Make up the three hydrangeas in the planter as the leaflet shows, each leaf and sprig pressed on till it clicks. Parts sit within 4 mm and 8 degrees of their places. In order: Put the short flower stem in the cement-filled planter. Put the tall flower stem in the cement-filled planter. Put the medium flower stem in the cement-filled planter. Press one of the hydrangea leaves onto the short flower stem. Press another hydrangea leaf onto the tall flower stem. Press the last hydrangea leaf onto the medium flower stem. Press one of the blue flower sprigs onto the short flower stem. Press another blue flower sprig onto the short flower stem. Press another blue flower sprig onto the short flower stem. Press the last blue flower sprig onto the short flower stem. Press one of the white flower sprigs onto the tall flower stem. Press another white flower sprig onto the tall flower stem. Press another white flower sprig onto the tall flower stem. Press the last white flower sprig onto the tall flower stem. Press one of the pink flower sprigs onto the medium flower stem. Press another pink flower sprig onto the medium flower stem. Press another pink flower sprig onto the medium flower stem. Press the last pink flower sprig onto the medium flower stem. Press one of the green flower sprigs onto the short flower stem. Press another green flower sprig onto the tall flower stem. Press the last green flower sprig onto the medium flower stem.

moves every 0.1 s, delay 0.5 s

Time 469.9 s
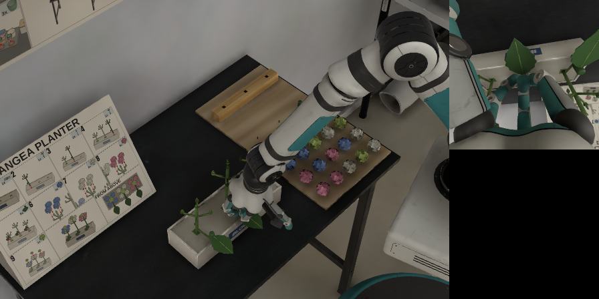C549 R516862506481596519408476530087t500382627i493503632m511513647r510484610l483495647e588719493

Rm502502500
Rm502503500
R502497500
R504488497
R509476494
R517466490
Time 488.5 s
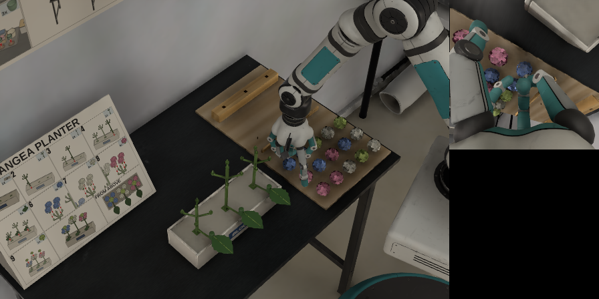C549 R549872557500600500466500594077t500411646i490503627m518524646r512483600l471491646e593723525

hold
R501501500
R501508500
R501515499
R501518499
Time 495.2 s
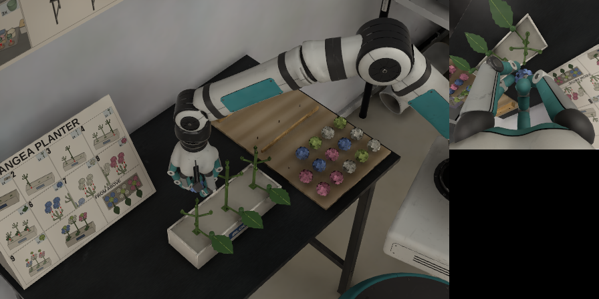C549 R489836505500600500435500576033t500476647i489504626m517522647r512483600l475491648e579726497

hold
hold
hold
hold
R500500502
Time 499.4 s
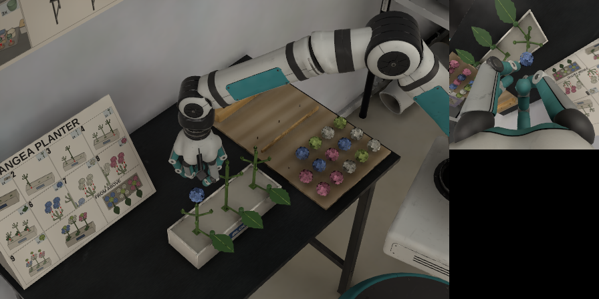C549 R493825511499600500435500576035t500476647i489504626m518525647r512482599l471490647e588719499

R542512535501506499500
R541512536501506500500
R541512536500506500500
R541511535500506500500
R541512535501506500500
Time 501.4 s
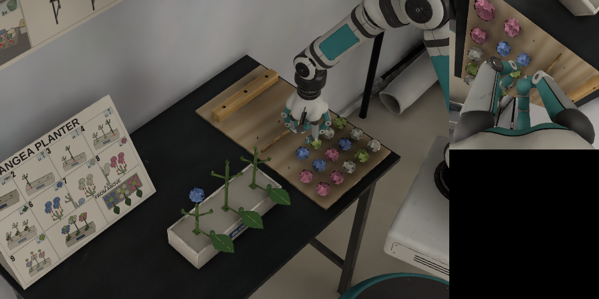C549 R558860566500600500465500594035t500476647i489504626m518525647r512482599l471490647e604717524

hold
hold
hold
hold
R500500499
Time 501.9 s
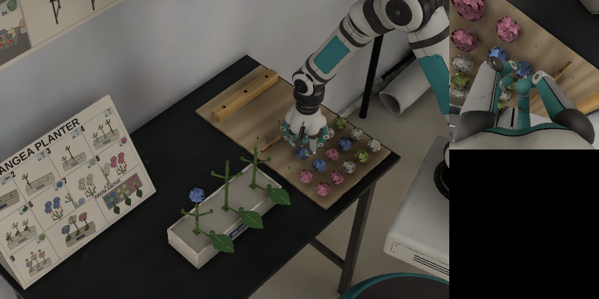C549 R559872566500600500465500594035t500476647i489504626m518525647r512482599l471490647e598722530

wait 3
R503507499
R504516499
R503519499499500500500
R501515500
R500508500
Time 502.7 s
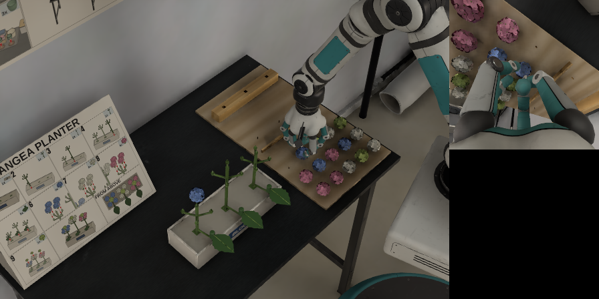C549 R558872566500600500465500594035t500476647i489504626m518525647r512482599l471490647e598723530

hold
hold
hold
hold
Rm497497499l503501500
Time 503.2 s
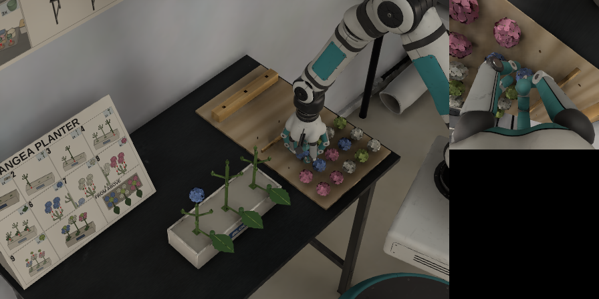C549 R559880566500600499465501594035t500476647i489504626m518525647r512482599l471490647e594727533

hold
hold
Rm499498500l503502500
Rm499498500l503502500
Rm498497500
Rl503503499
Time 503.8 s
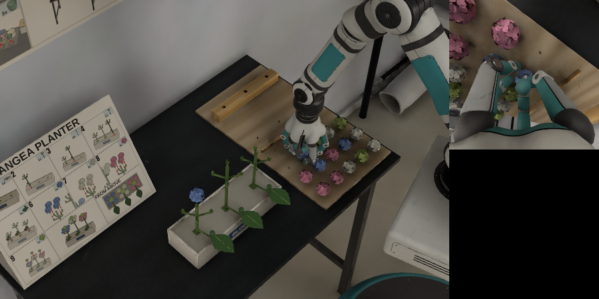C549 R559880566500600499465501594034t500476647i489504626m517524647r512482599l472491647e594727533

Rm497497499l504503499
Rm496497499l505503498
Rm496497498l506503497
Rl506502497
hold
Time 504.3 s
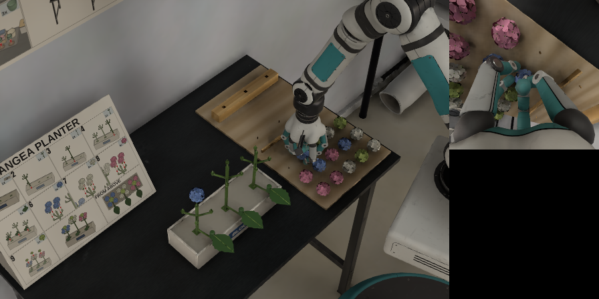C549 R559880566500600499465501594033t500476647i489504626m517522647r512482599l474491648e594727533

R501498500
R501488500
R501476500
R501462499
R501453498
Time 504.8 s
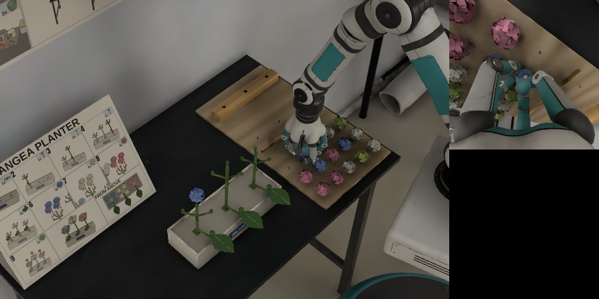C549 R559880566500600499465501594033t500476647i489504626m517522648r512482599l476492647e594727533

R500449493
R499451486500499500500
R497459478500494500500
R496467471500487500500
R494475463500483499500
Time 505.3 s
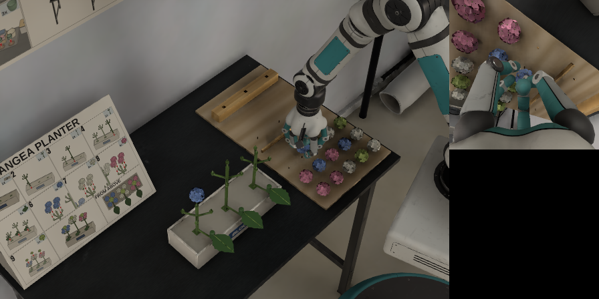C549 R559868566500600500465500594033t500476647i489504626m517522647r512482599l476492647e602718526

R492480457499482500500
R488483454499483500500
R484484455499483500500
R480484460499483500500
R477485466499483500500
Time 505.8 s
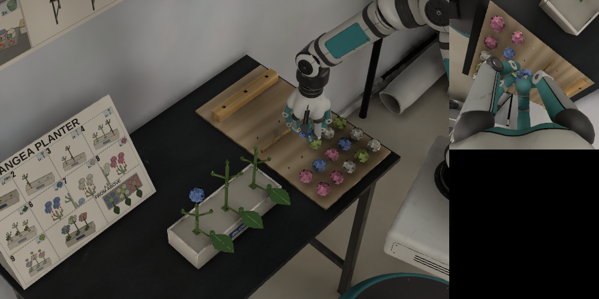C549 R558847557500600500457500590033t500476647i489504626m517522647r512482599l476492647e612710513

R472485470499483500500
R468485472499482500500
R464483473500482500500
R462482474500482501500
R460482473499481501500
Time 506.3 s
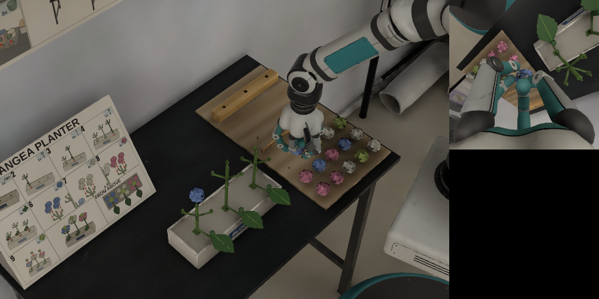C549 R549838534500600500430500572033t500476647i489504626m517522647r512482599l476492647e617706502

R460482473499481500500
R460483474499482500500
R462484475500482501500
R468488478500482501500
R475493482499483501500
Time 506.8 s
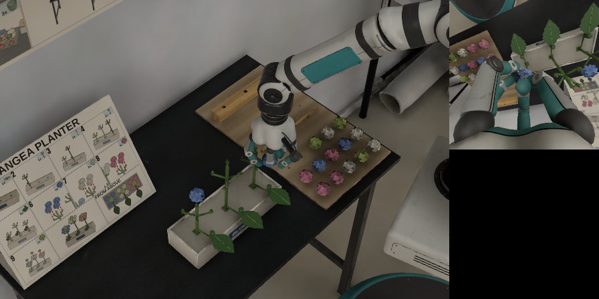C549 R531829518500600501411500545033t500476647i489504626m517522647r512482599l476492647e611707498

R478501485499486501500
R479509486500490500500
R483519488500495500500
R488526491
R494528496
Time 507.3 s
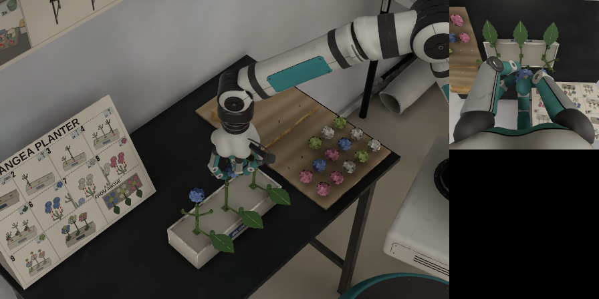C549 R510821505500600501401500512033t500476647i489504626m517522647r512482599l476492647e600712496

R499524499
R501514500
hold
hold
hold
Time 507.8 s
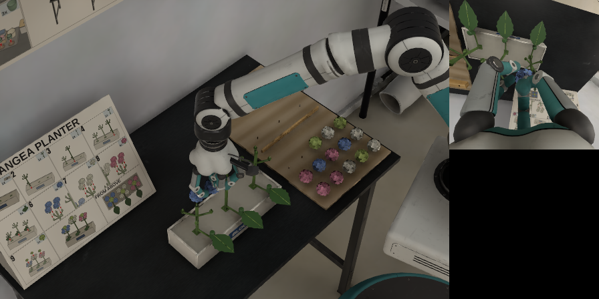C549 R499830498501600500400501497033t500476647i489504626m517522647r512482599l476492647e587719494

hold
hold
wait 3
R503507502500499500500
R504515503500498500500
R503519502500498500500
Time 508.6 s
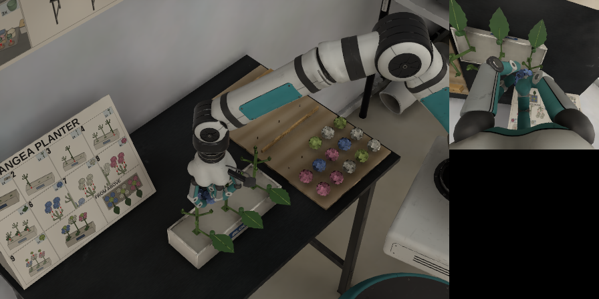C549 R498835498500600500400500497033t500476647i489504626m517522647r512482599l476492647e586720494

R502517501
R501513500
R501509500500500501500
hold
hold
hold
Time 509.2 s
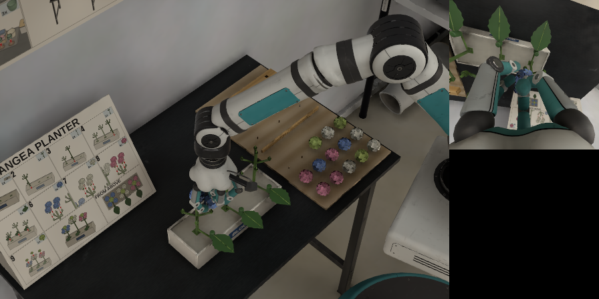C549 R499842498501600500400501495033t500476647i489504626m517522647r512482599l476492647e584722494

R501500500
R500502500
R500503500
R501504500
R502506500m499499499l501501500
R502508500m498499499l501502500
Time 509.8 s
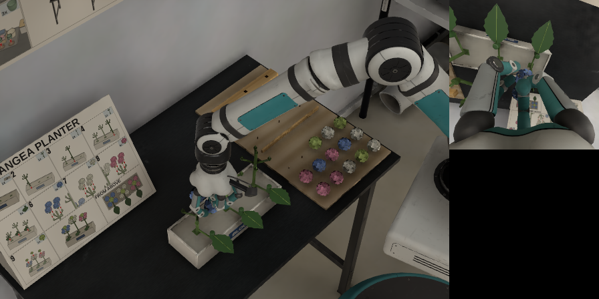C549 R499845498500600500400500494033t500476647i489504626m517522647r512482599l476492647e582723494

R501509501
Ri501500502m497499499
R502503500i501500502m496498499
R502500500l502502500
R501497500
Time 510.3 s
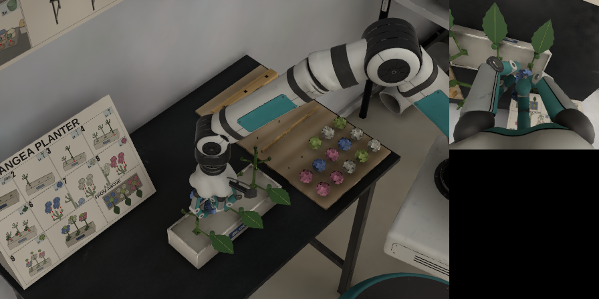C549 R499847498499600500400499495033t500476647i488504625m516522647r512482598l476491647e581724494

R501496501
R502496501m500499500
Rm500498499r500501503
Rm500497499
R501499500m500496499l502502500
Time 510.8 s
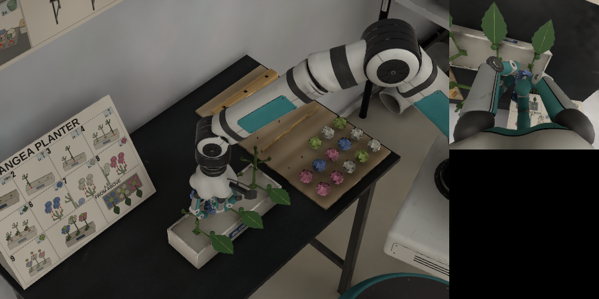C549 R499847498499600500400499495033t500476647i487504623m515522647r512482597l475491647e581724494

Rm502500499l497499500
Rm502502500
hold
Rm501503500
Rm500502500l499500499
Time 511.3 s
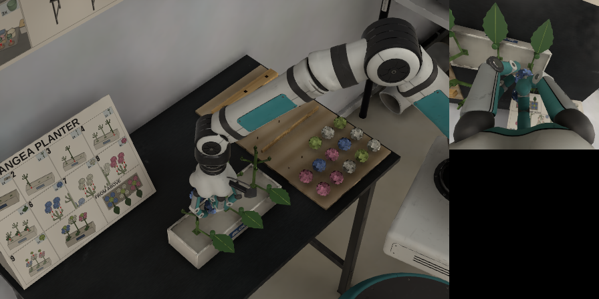C549 R499846498500600500400500495033t500476647i489504625m516522647r512482598l474492648e582724494

hold
hold
hold
hold
hold
R502486500
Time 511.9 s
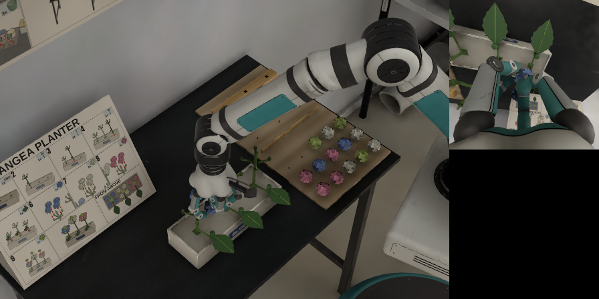C549 R499846498500600500400500495035t500476647i489504625m518525647r512482599l471491647e581724494

R502472501
R505458502
R509453504
R518460508500502500500
R526474512500505499500
R528489513500511499500
R528501513500516500500
R534512516500519500500
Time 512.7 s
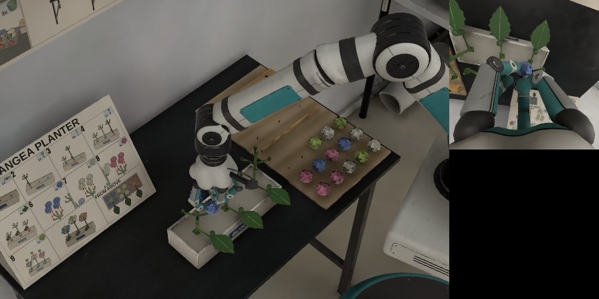C549 R499836498500600500400500495035t500476647i489504625m518525647r512482599l471491647e586720494

R540519518500519500500
R544523520500519500500
R545524521500518500500
R546525521500518500500
R546526521500518499500
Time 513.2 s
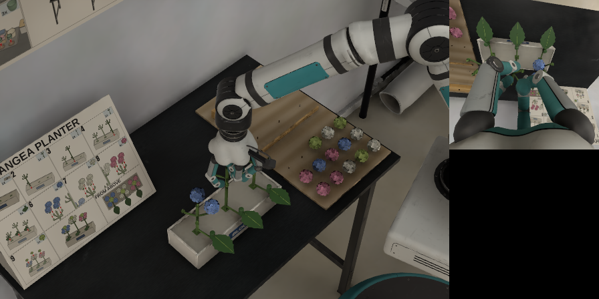C549 R511825504500600500400500510035t500476647i489504625m518525647r512482599l471491647e600712495

R545525521500519499500
R543525522500519500500
R538523522501519500500
R533521524501519500500
R530522530500517500500
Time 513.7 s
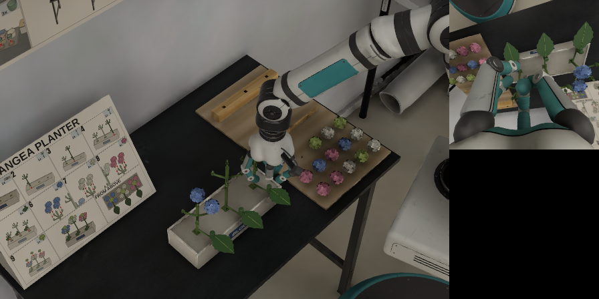C549 R534838514499600500410500543035t500476647i489504625m518525647r512482599l471491647e609708498

R529525537500516500500
R524526542500516500500
R519525545501517499500
R515523546501517499500
R513522542501516500500
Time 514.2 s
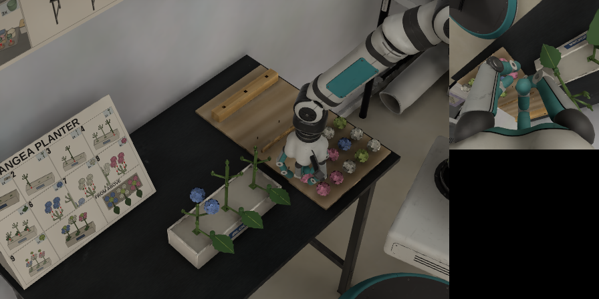C549 R555851525500600500430500572035t500476647i489504625m518525647r512482599l471491647e612707502

R509520529501511500500
R505517515501506500500
R501510506
R501503502
hold
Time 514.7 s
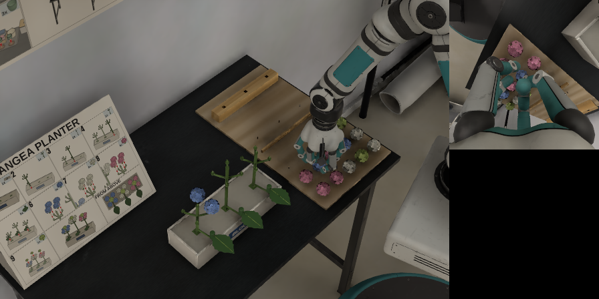C549 R567864547500600499456501590035t500476647i489504625m518525647r512482599l471491647e606713517

hold
hold
hold
hold
R500500499
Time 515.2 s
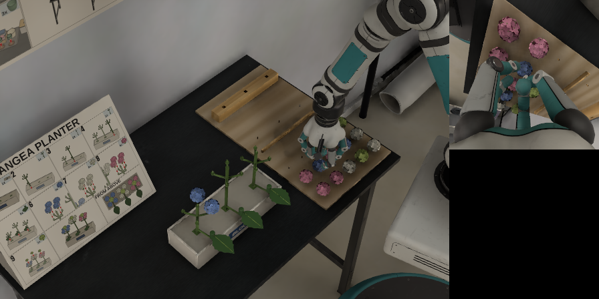C549 R570872555500600500466500594035t500476647i489504625m518525647r512482599l471491647e603718525

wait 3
R502507499
R502515499
R502518499
R501515500
R501509500
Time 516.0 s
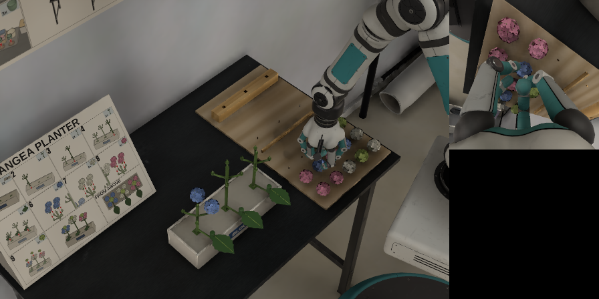C549 R569872555500600500466500594035t500476647i489504625m518525647r512482599l471491647e602718525

hold
hold
hold
Rm498497500l504501500
hold
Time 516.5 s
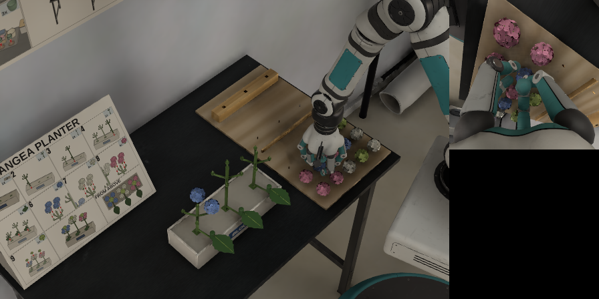C549 R570879555500600500466500594035t500476647i489504625m518525647r512482599l471491647e598722529

Rm498497500
Rl504501499
Rm498498499l505502498
Rm496497499l505502498
Rl505502498
Rm495496498l505502498
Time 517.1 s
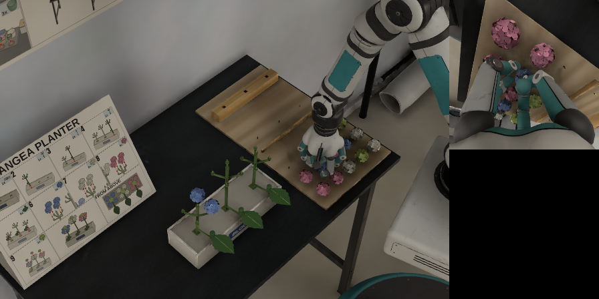C549 R570880555500600500466500594034t500476647i489504625m517523647r512482599l474492647e598722529

hold
Rl505503498
hold
hold
R501487500
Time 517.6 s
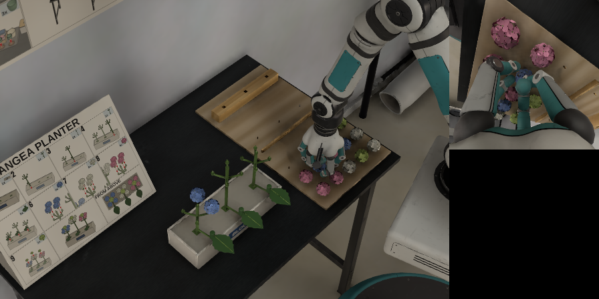C549 R570880555500600500466500594033t500476647i489504625m516522647r512482599l476492647e598722529

R500474499
R497461495
R494456488
R487459477499503500500
R480467467499506500500
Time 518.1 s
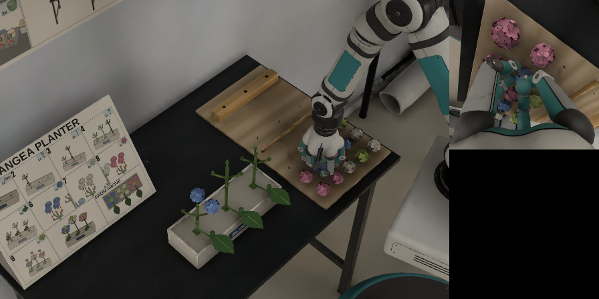C549 R570879555500600500466500594033t500476647i489504625m516522647r512482599l476491647e598722529

R476475461500506500500
R475480458500506500500
R474483457499506500500
R474483457499506500500
R474483457499506500500
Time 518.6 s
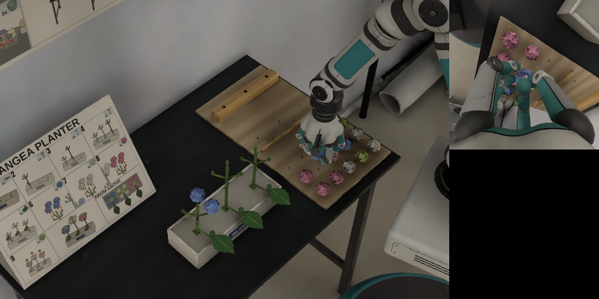C549 R565859548500600500469500595033t500476647i489504625m516522647r512482599l476491647e608712516

R474483457499506500500
R473483457499507500500
R472483458499507501500
R470483461499507501500
R466483464499507500500
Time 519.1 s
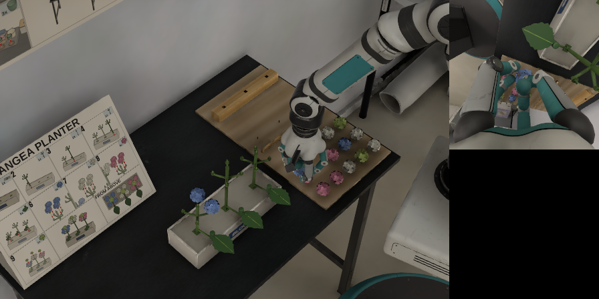C549 R549848523500600501481499598033t500476647i489504625m516522647r512482599l476491647e611707501

R461484470499507500500
R457484476499507500500
R453484483499507501500
R451485490499506501500
R450486497500506500500
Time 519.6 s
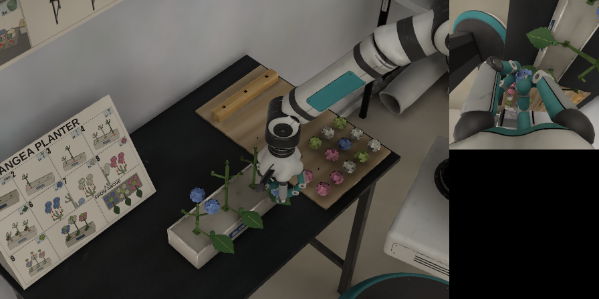C549 R534840504500600500492500600033t500476647i489504625m516522647r512482599l476491647e609708495

R449487502500506500500
R449488504500506501500
R451490506500506501500
R456497505500506501500
R463506504500505501500
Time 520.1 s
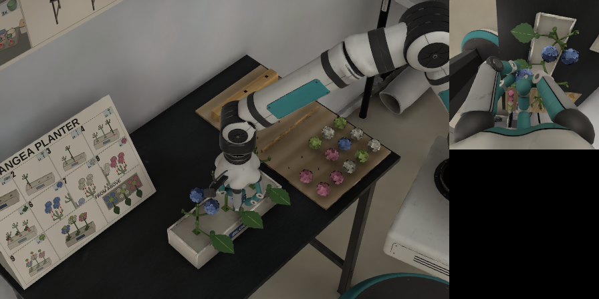C549 R507831494501600500506500600033t500476647i489504625m516522647r512482599l476492647e593715492

R477515503
R490519502500501501500
R498513501
R501504500
hold
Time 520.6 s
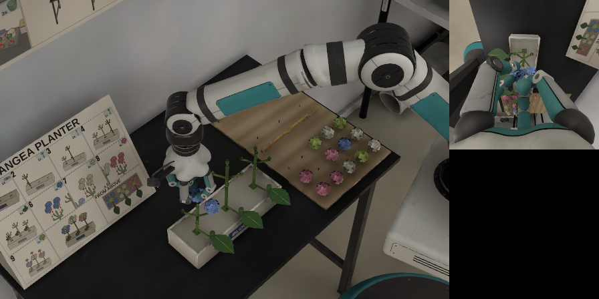C549 R483829497501600500516500599033t500476647i489504626m516522647r512482599l476491647e579726493

hold
hold
hold
hold
R502498501
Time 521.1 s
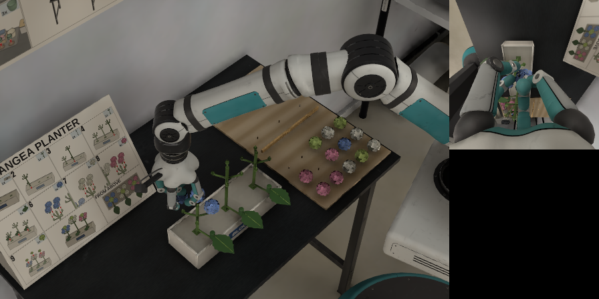C549 R478835497500600500517500598033t500476647i489504626m516522647r512482599l476492647e573733494

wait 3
R503508501
R504516501
R504520501
R502517500
R502513500
R501508500
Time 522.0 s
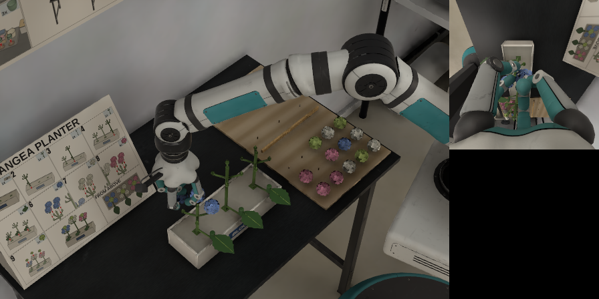C549 R478835497500600500517500598033t500476647i489504626m516522647r512482599l476492647e573732494

R501503500
hold
R502499501
hold
hold
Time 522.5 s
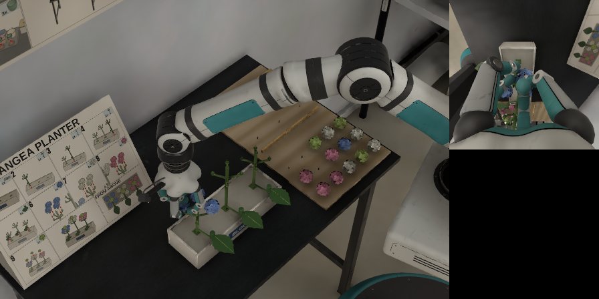C549 R479844497500600500517500598033t500476647i489504626m516522647r512482599l476492647e570735494

hold
R500500500
R498502501
R498502501
R499502501
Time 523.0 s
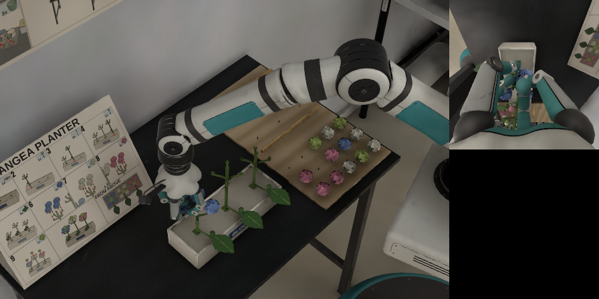C549 R479845498500600500517500598033t500476647i489504626m516522647r512482599l476492647e570736494

R500503501
R501504501
R501507500m499499499l501501500
R502509500m499498499
R502509500
Ri501500502l501501500
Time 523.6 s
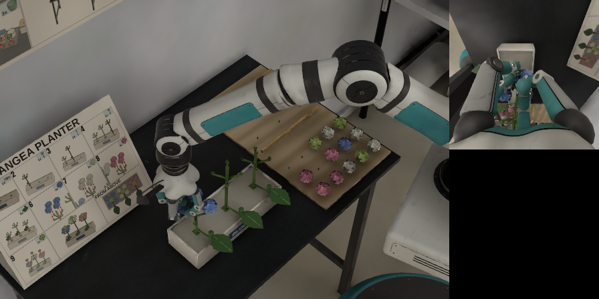C549 R478846498500600500517500598033t500476647i489504625m516522647r512482599l476492647e569737494

R503504500i501500502
R503501500m499498499
R503498500
R503496500
hold
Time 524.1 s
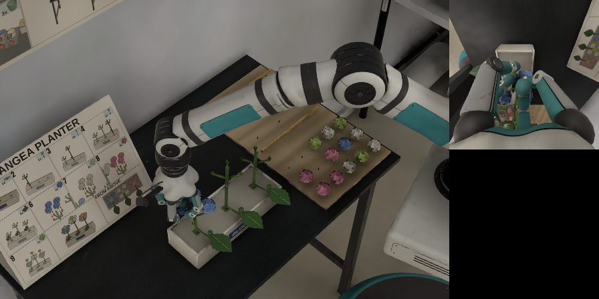C549 R477847498500600500517500598034t500476647i487504622m516523647r512482598l475492647e568738494

hold
R501498501
hold
hold
hold
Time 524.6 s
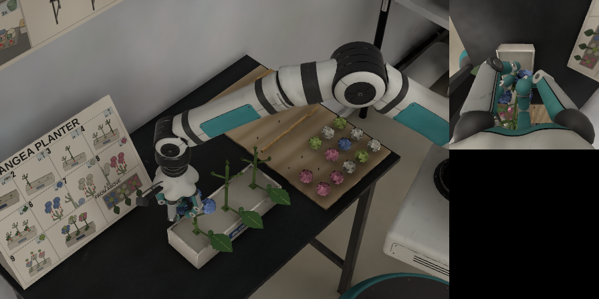C549 R478847498500600500517500598034t500476647i488504624m517522647r512482598l475492648e569737494

Rm502503500l496499500
Rl497499500
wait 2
Rl499500499
Rm499500500
hold
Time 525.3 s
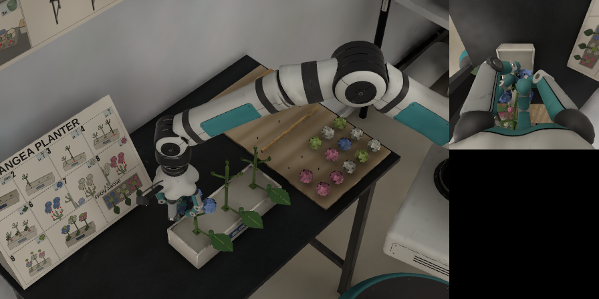C549 R478847498500600500517500598034t500476647i489504625m517523647r512482598l474491648e569737494

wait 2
R501487500
R502473500
R505459501
R511452501
R523455501500499500500
R536465501500497500500
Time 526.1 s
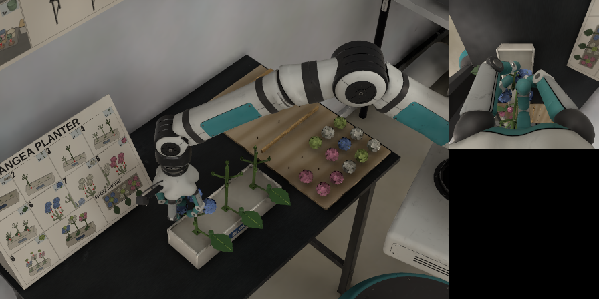C549 R478846498500600500517500598035t500476647i489504625m518525647r513482598l471491647e569737494

R547482501500495500500
R553497501500493499500
R555508501500493499500
R554513502499494499500
R553515506499494500500
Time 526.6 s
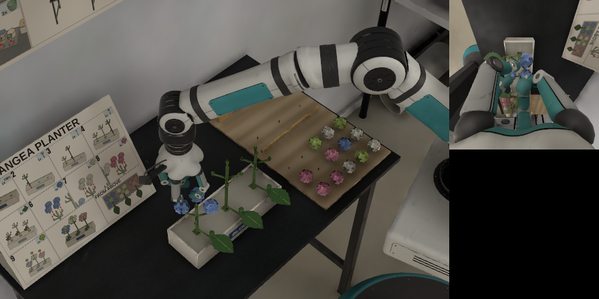C549 R482827498500600500517500599035t500476647i489504625m518525647r512482599l471491647e578727494

R552516510500494500500
R551516514500495499500
R549517519500495499500
R546518525500494500500
R543519530500493500500
